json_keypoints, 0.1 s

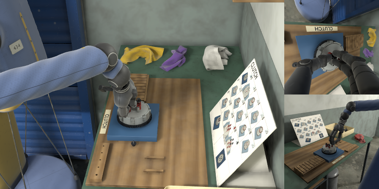R 642 -136 924, -9 54 -84, -1 84 54, 0, tips 0 -10 175, 15 11 177, -15 12 178. Base. Camera 1049 -1318 1805, -23 80 -56, 96 26 -3
{"arm": {"points": [653.0, -199.9, 1024.2, 642.0, -143.9, 918.1, 641.9, -127.1, 928.9], "thumb": [0.0, -10.3, 174.7], "index": [15.2, 11.5, 176.9], "middle": [-15.2, 12.3, 177.7]}, "base": [0.0, 0.0, 0.000]}

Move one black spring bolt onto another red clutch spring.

{"arm": {"points": [652.7, -199.5, 1023.1, 641.5, -143.5, 917.1, 641.4, -126.6, 927.9], "thumb": [0.0, -11.9, 175.0], "index": [15.2, 12.5, 177.5], "middle": [-15.2, 12.9, 177.2]}, "base": [0.0, 0.1, 0.000]}
